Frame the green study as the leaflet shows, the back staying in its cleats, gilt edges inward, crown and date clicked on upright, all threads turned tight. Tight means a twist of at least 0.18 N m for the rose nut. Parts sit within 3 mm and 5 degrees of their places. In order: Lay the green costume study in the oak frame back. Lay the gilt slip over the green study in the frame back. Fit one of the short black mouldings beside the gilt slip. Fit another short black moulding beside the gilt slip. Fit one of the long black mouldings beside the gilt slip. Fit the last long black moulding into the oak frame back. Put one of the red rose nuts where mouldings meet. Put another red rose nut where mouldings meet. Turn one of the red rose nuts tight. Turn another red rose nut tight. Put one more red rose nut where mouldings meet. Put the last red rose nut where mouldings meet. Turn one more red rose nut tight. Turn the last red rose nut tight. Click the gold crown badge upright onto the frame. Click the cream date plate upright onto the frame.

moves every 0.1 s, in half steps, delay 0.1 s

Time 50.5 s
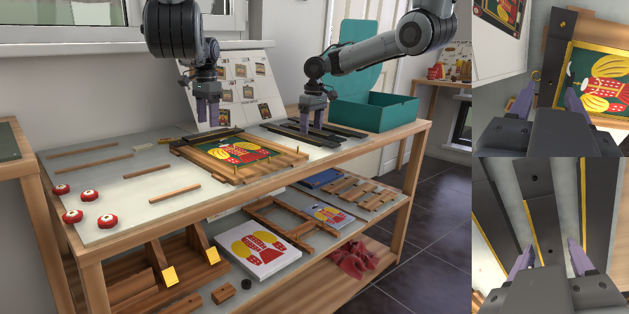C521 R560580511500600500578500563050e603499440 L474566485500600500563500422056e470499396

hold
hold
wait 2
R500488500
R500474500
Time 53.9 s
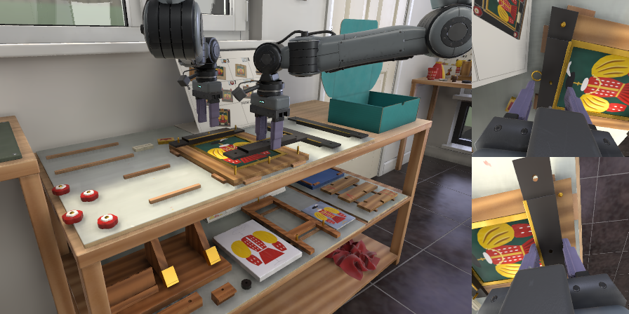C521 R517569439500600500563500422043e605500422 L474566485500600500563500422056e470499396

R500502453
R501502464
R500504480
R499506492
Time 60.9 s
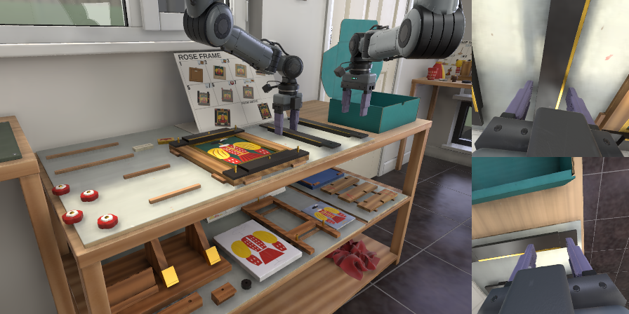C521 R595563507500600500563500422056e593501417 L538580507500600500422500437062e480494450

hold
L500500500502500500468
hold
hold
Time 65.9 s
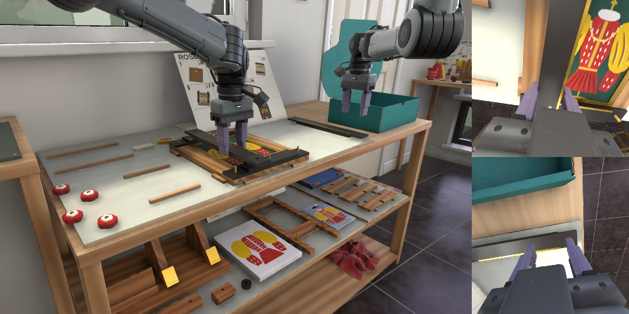C521 R595563507500600500563500422056e593501417 L494569431500600500578500563043e445480367

L465500502
L455498500
L453498502
L461504503
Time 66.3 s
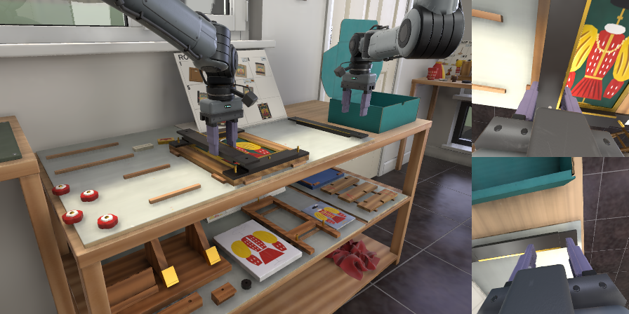C521 R595563507500600500563500422056e593501417 L485569432500600500578500563043e450475359

L471510501
L486512499
L496514499
L498512502
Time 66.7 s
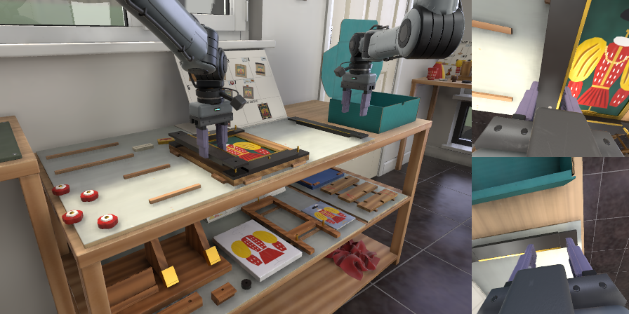C521 R595563507500600500563500422056e593501417 L482572432500600500578500563043e454474357

L498508502
hold
L500502500
hold
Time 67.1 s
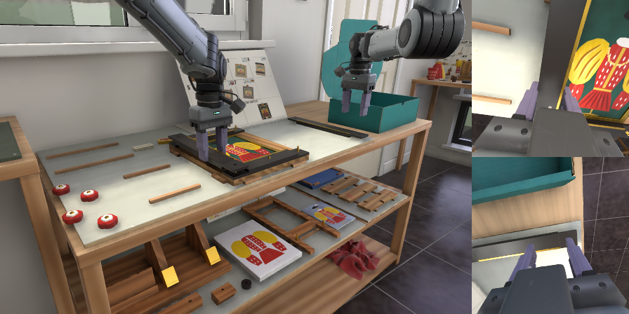C521 R595563507500600500563500422056e593501417 L481573432500600500578500563043e455474357

L502500500
hold
L500500500
hold
hold
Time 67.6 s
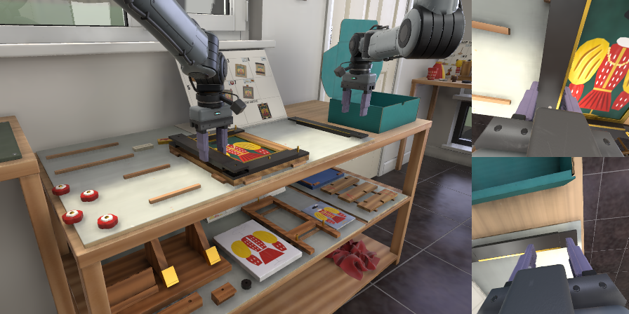C521 R595563507500600500563500422056e593501417 L482573432500600500578500563043e455475357

L498500500
L498502500
L498506498
L498510498
L498512500
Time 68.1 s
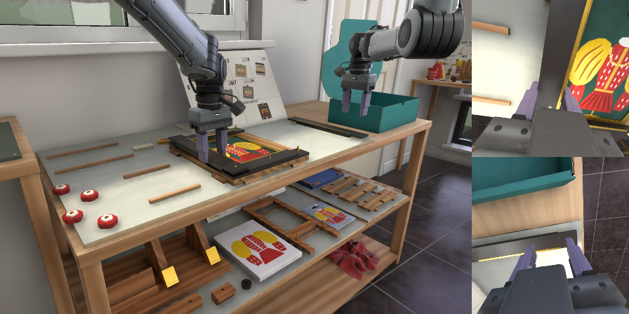C521 R595563507500600500563500422056e593501417 L481575432500600500578500563043e456475357

L498512500
L498508500
hold
hold
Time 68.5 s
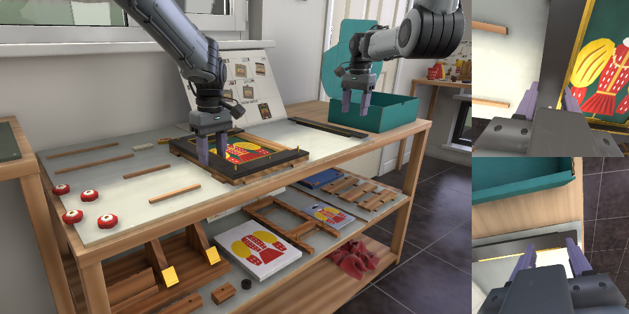C521 R595563507500600500563500422056e593501417 L481576432500600500578500563043e456475358

L500504500500500500514
hold
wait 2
L500502500
hold
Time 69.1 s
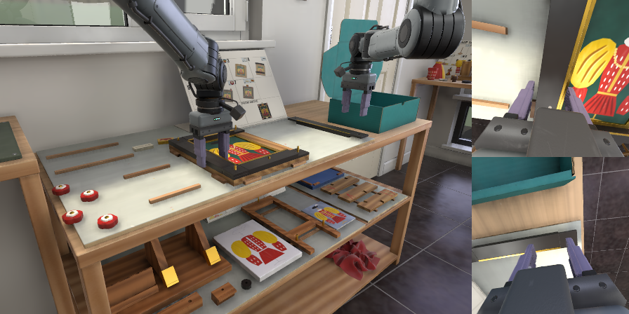C521 R595563507500600500563500422056e593501417 L481577432500600500578500563057e456476358

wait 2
L500490500
L500476500
R498502500500496500500 L500462500
R496504501500488500500 L500456500
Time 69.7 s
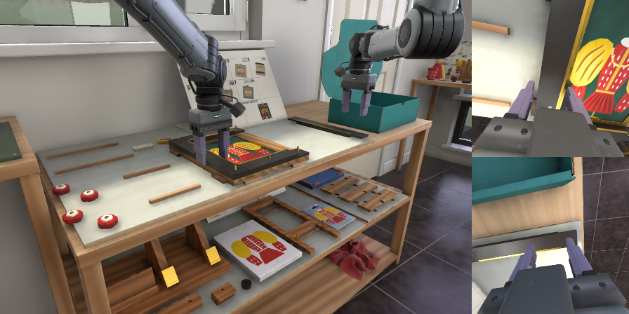C521 R595563507500600500563500422056e593501417 L481573432500600500578500563057e455474357

R491506504500468500500 L500464500
R486510508500448500503 L500476500
R484514511500434500500 L500488500
R479516512500424500500
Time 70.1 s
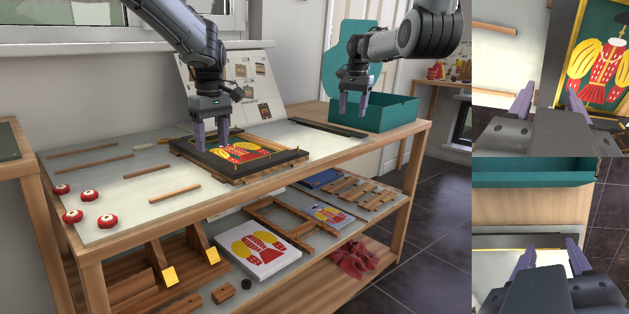C521 R592565508500600500583500444056e594501420 L481566432500600500578500563057e452472356

R477518512500420500500e515502529
R477518512500422500500e519500532
R480518511500422500500e521500530
R478518510500420502500
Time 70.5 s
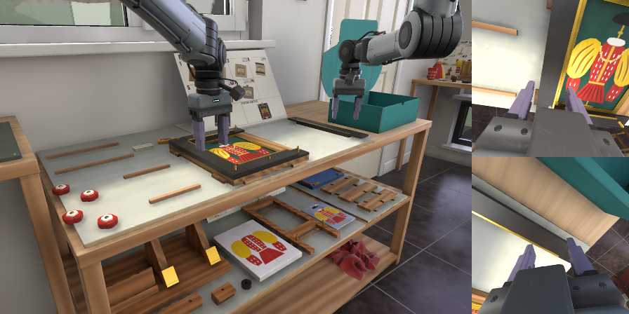C521 R587569511500600500600500502059e599501426 L481566432500600500578500563057e452472356

R480516511500424500500
R480514511500430500503
R486512508500448500500
R491508504500466502500
